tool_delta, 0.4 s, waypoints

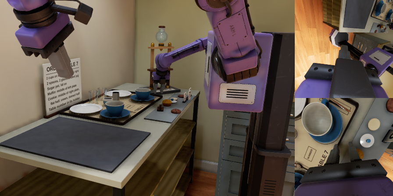R 74 374 1539, -10 92 37, 97 0 26, 31. L -172 97 553, 15 84 51, 35 -53 77, 0. Base. Camera 464, 1 26 96, 100 -2 0

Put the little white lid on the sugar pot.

R496597498503495494500 L500500500500500500501
